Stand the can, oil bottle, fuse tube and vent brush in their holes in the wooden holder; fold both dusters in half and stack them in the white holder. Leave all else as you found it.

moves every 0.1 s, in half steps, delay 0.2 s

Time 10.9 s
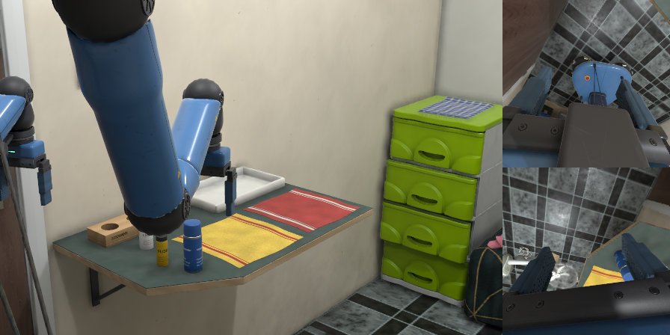C518 R478629564500600500403500526094e465596489 L379632585500600500597500474094e362598511

hold
B501499501
B502496503
B505491506
B507487510
B510483513
B512479515
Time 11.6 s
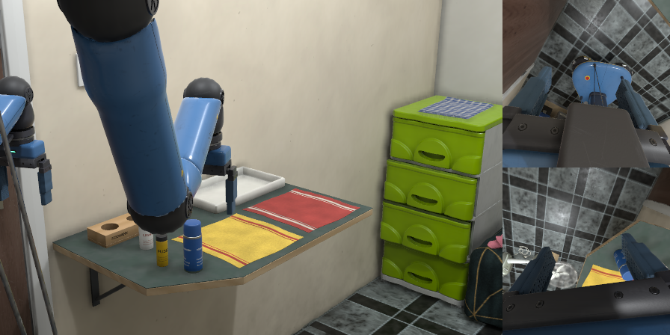C518 R479628565500600500403500524094e467596490 L379632585500600500597500476094e363598511

B515475518
B517471522
B519468525
B521465527
B524461529
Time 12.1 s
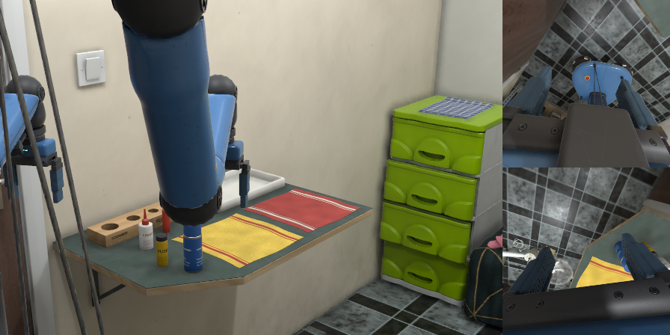C518 R485629575500600500401500517094e478596498 L385632588500600500599500483094e373598512

B526458532
B527455535
B529452536
R500500500 B531449538
B532448540
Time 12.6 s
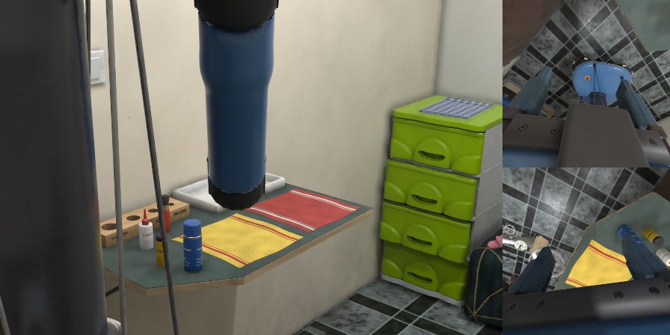C518 R494629593500600500400500505094e495596515 L393632593500600500600500495094e390598517

B533446542
B535444543
B536442544
B537441546
B538439547
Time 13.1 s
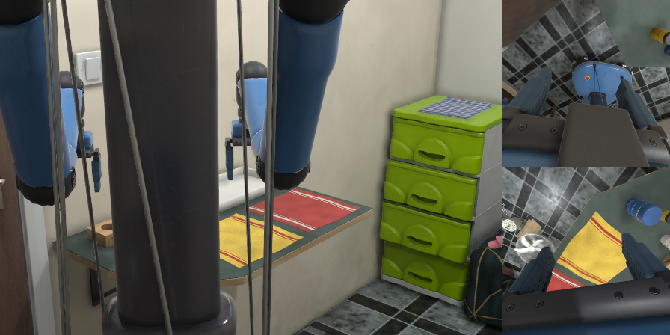C518 R503629618500600500401500489094e516596541 L402632602500600500599500511094e411598526

B538439546
B538439547
B538439547
L498500500 B538438547
B538439547
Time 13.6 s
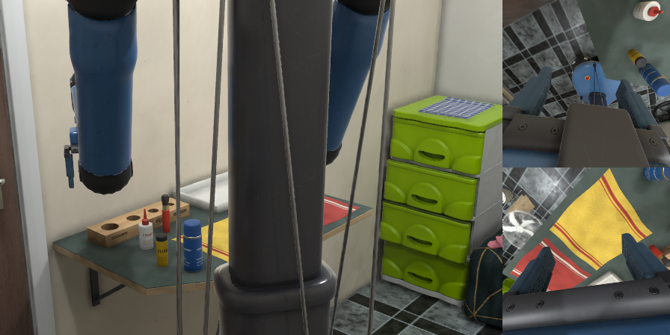C518 R507629650500600500405500469094e537596581 L412632614500600500595500531094e438598543

B538440547
B537440546
B536441545
B535443544
B534445542
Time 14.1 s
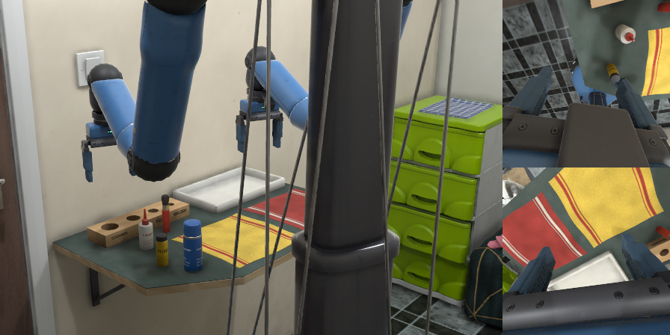C518 R505629680500600500412500452094e547596617 L419632627500600500588500548094e457598562

B533446540
B532448539
B530451538
B528454536
B527456533
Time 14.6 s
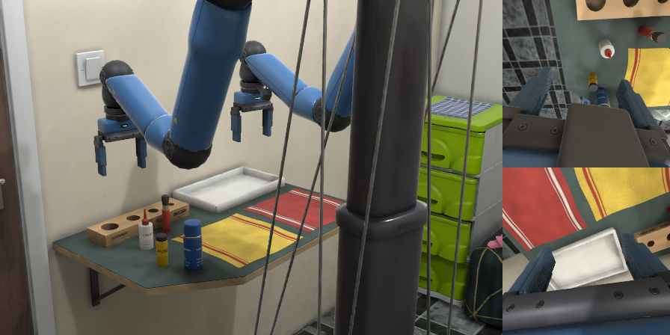C518 R500629705500600500421500439094e551596649 L422632639500600500579500561094e471598581

B525460530
B522463529
B520466526
B518469523
B516473520
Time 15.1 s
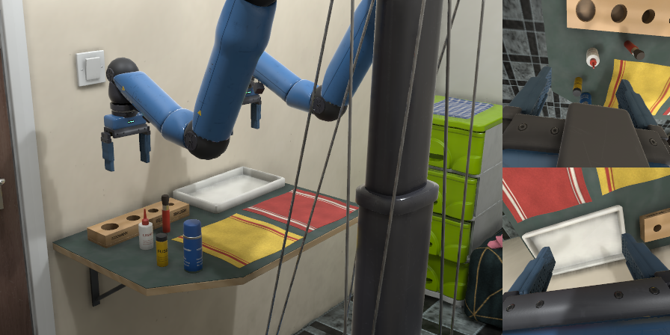C518 R493629721500600500428500431094e551596669 L423632648500600500572500569094e477598593

B513477517
B511481515
B509485512
B506489508
B503494505
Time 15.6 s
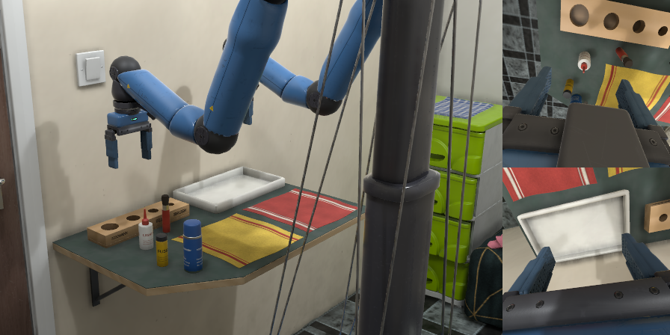C518 R489629732500600500433500426094e549596685 L424632653500600500567500574094e482598603

hold
hold
hold
hold
hold
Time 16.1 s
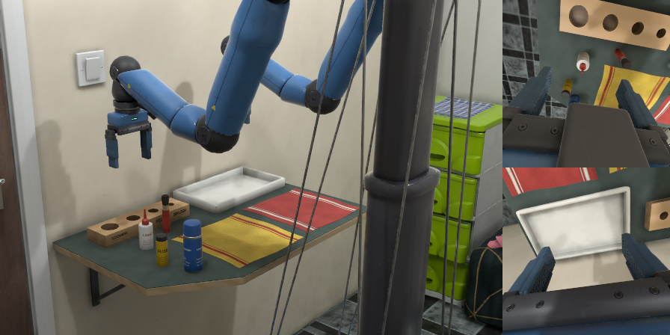C518 R487629733500600500434500425094e549596688 L424632653500600500566500575094e483598605

hold
R500504500 L500504500
R500516500e500516500 L500516500e500516500
R500528498e500532500 L500528498e500532500
R500528498e500534500 L500530498e500534500
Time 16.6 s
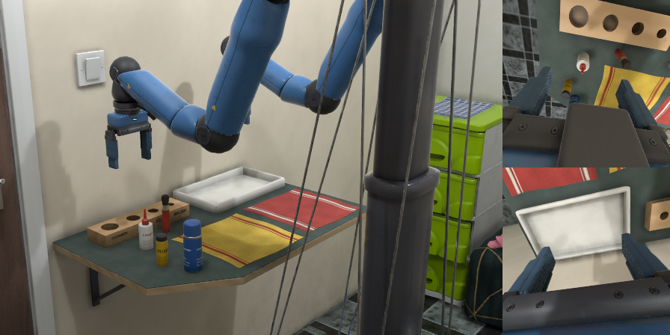C518 R487631733500600500434500425094e549597688 L424634654500600500566500575094e483599605

R500518500e500522500 L500518500e500522500
hold
hold
hold
hold
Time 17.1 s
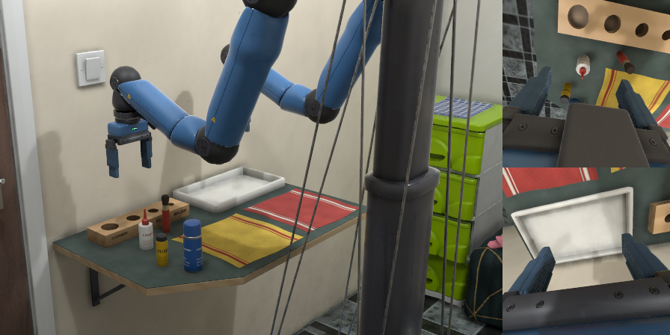C518 R487635733500600500434500425094e549602688 L424638654500600500566500575094e483604605

hold
R514508500500490500460 L515506484500500500477
R530514501500480500460 L534512467502500502500
R545520499500472500460 L551516449
R555522499500468500500 L562518439502500502500
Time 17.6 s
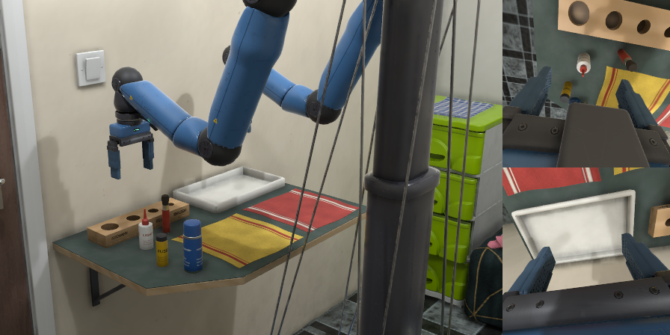C518 R490637733500600500440500420094e551603687 L427640650499600500566500575094e487606602

R559524497500466500500 L567520436502500502500
R559526499500464500464 L565522436502498502500
R557528499500464500500 L563522435502498502500
R555526501500466498500 L563522437504500503500
R555526501500466498500 L563522437
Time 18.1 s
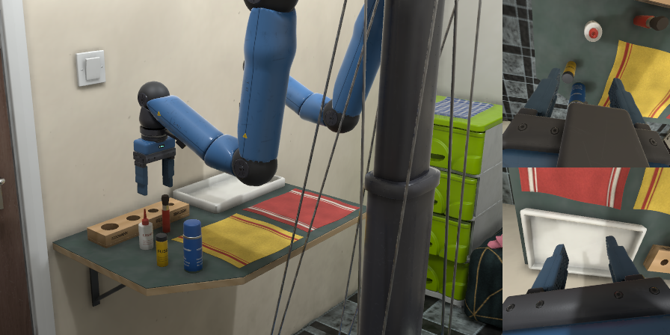C518 R505643733499600500466500406054e561607682 L444645634497600502566500575071e503611588

R557526499500464500500 L565522438502500502500
R557526499502464500500 L565520438
R557524499502464500500 L561520439502498502500
R557524499500464500500 L548516451502498502500
R555526501500466498500 L536512465
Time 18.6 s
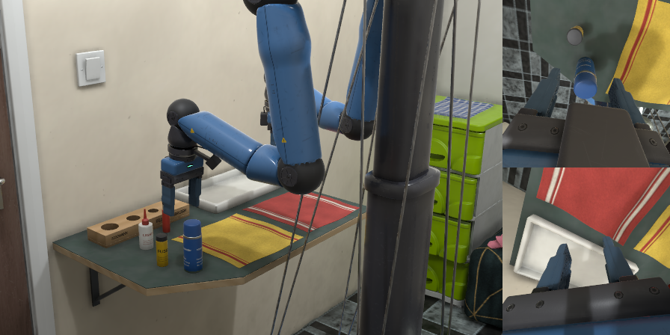C518 R520650733499600500500500400046e571610675 L461651617495600505566500575071e527609571

R555528501500466498500 L517506482
R555528501500464500500 L503502496500500500500
R555526501500464500500
R555526501500464498500 L500500500
R557526499500464498500
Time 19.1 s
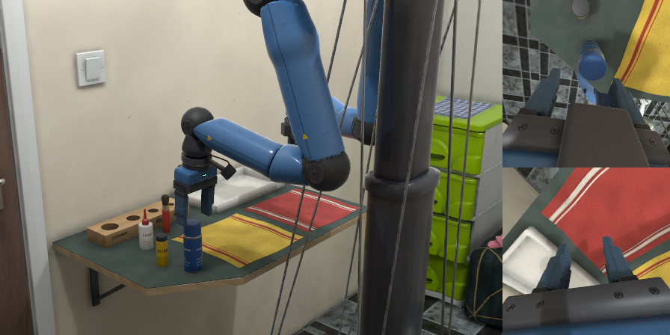C518 R536658733499600500534500406046e579611667 L468653611494600506565500576071e538605565

R557524499502466500500
R555524499502466500500
R553524498500466498500
R544522501500472498500
R532516501500480500500
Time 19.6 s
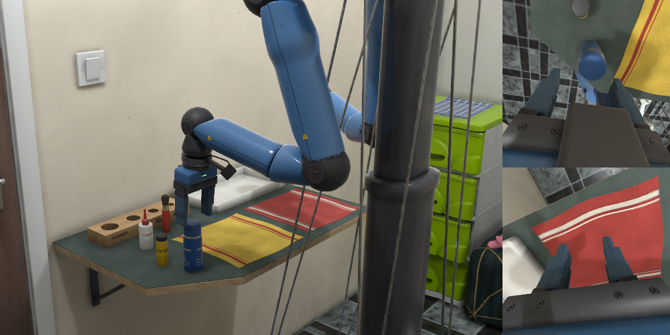C518 R553666733500600500566500425046e583611659 L468653611494600506565500576071e538605565

R516506501500488500500
R504500499
hold
hold
L505500505
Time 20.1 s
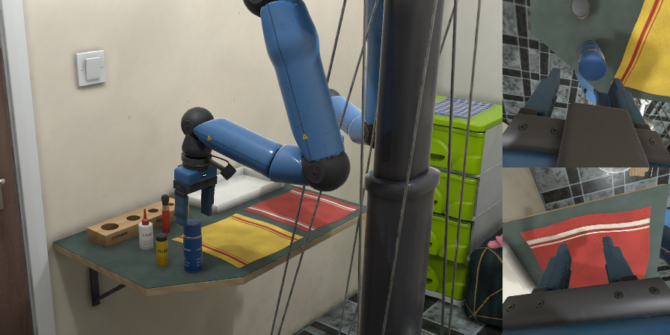C518 R558668733500600500574500432046e583611657 L468653611494600506565500576071e538605565

L511500508
hold
L502498502
hold
L500500500
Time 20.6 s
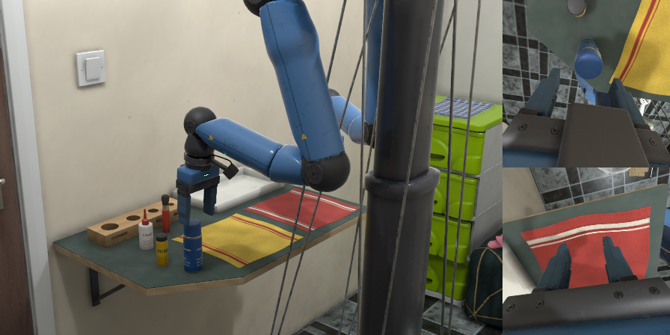C518 R558668733500600500574500432046e584611657 L469653612494600505565500576071e538605563

L500504500
L497522504
R500500500 L493544507
L488562510500500502500
L488570512
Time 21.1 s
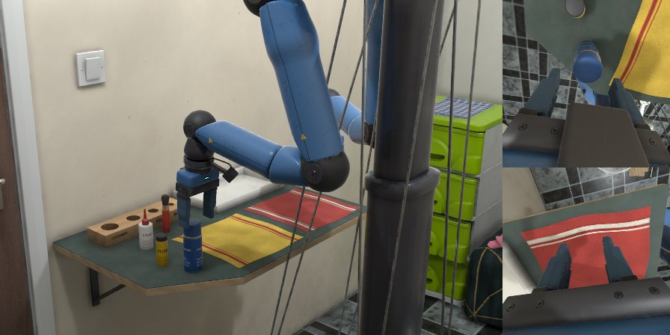C518 R558668733500600500574500432046e583611657 L469656612494600506565500576071e538605563

L490560511
L491546507
L495524503
hold
L502500500
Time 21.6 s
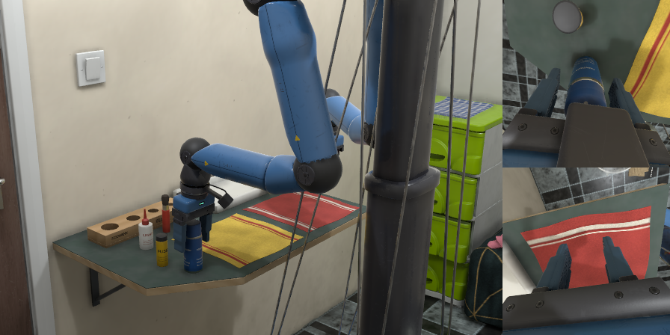C518 R558668733500600500574500432046e583611657 L466672615493600505565501576071e535606565

L500500500500500500462
hold
hold
hold
hold
hold
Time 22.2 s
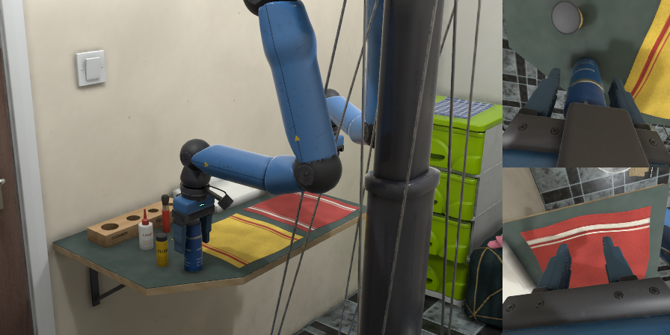C518 R558668733500600500574500432046e583611657 L466672615493600505565501576062e534606565

hold
hold
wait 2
L502470500500502498500
L502438500
L500414500
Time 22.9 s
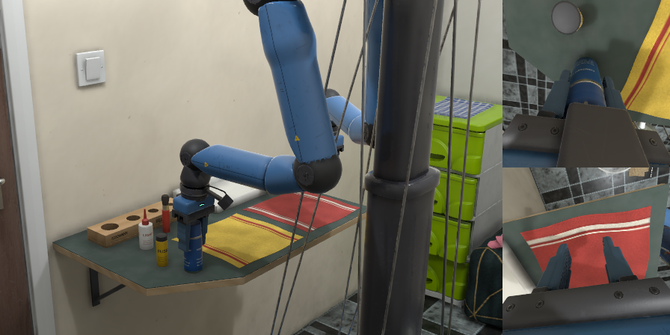C518 R558668733500600500574500432046e583611657 L466672615493600505565500576044e534606565

L496400501
L482402513
L461414528
L438442545
L420474558
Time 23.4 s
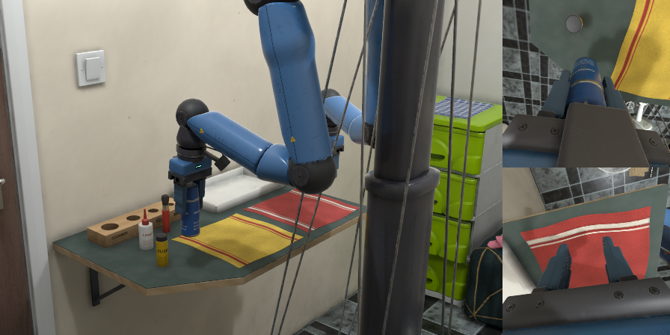C518 R558668733500600500574500432046e583611657 L463647617493600506566500575044e532607567

L413490565
L415496565
L415498563
L415498563
L415496563
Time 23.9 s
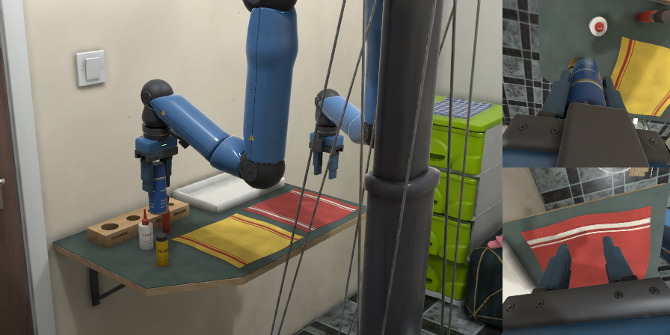C518 R557668733500600500574500432046e583611657 L438641635494600505566500575044e502611588

L415498563
L415502563
L417508562
L433524550
L452540537
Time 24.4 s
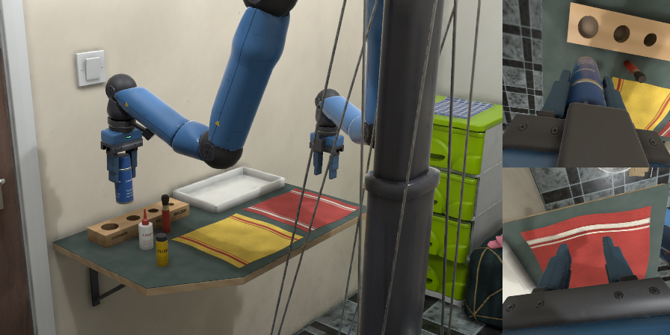C518 R558668733500600500574500432046e584611657 L417642651494600505566500575044e484606601

L470554522
L486560510
L495558503
L500550500
L502530498
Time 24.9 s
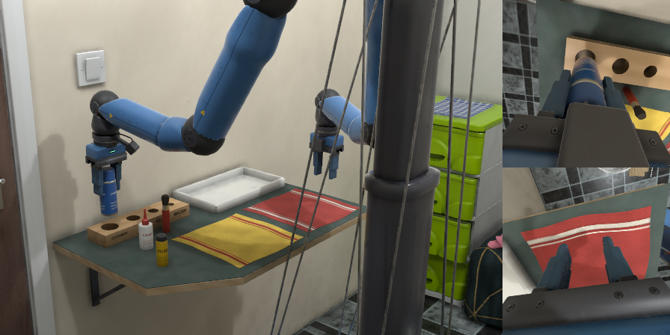C518 R558668733500600500574500432046e583611657 L406655659494600505566500575044e475600608

hold
hold
hold
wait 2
L498506500
L496512501
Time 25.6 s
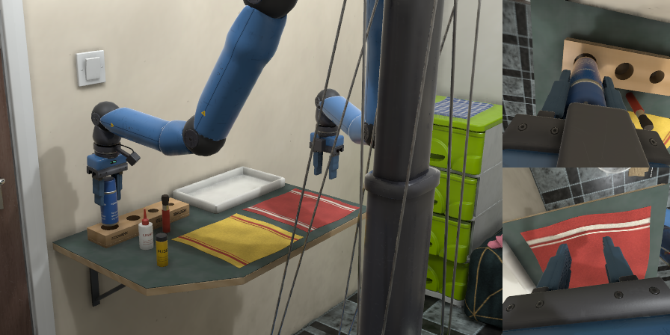C518 R558668733500600500574500432046e583611657 L407661658494600506566500575044e475600608

L498512502
L500514500
L500520500
L500524500
L500526500
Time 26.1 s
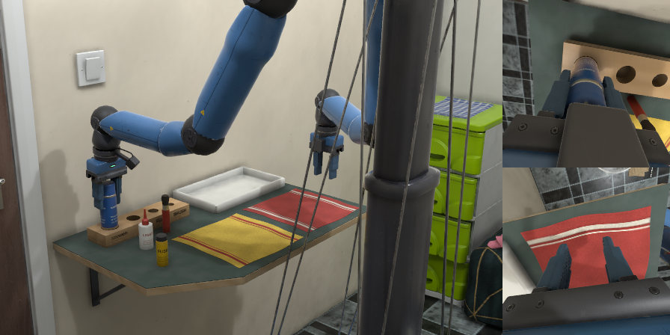C518 R558668733500600500574500432046e583611657 L406664659494600506566500575044e474600609

L500524500
L502512498
L502502498
hold
hold
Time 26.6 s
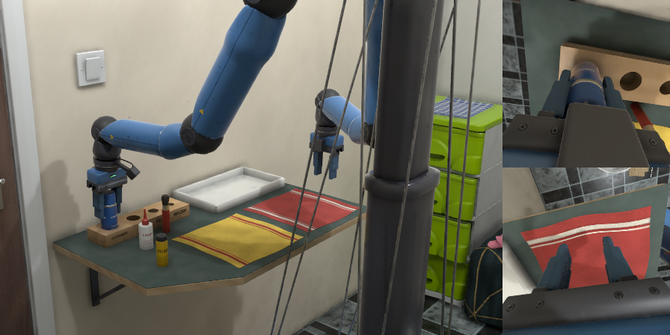C518 R558668733500600500574500432046e583611657 L406670659494600506566500575044e474600609

L500500500500500500519
hold
hold
hold
hold
hold
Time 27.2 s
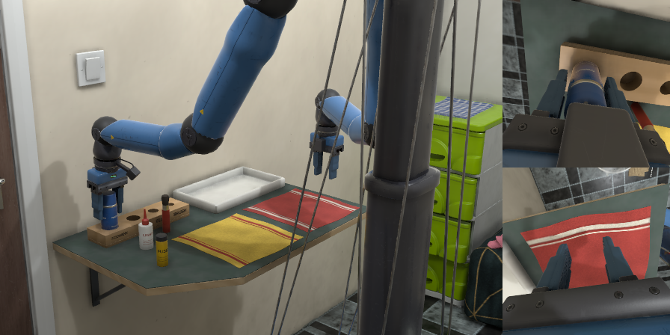C518 R558668733500600500574500432046e583611657 L406670659494600506566500575060e474600609

L500496500
L502476498
L503452496
L505432497500498500500
L509422495
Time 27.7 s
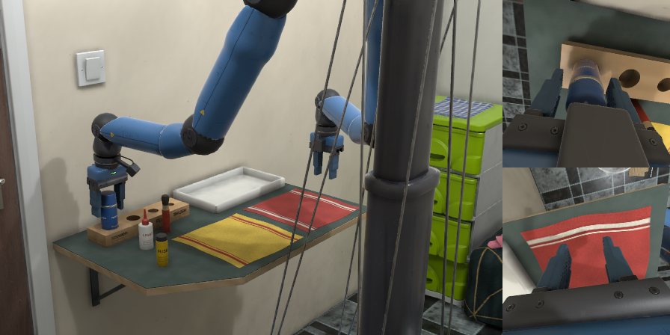C518 R558668733500600500574500432046e583611657 L406667658494600506566500575063e474600609

L531440483
L555468470500500500500
L571496463
L578512458
L580520456
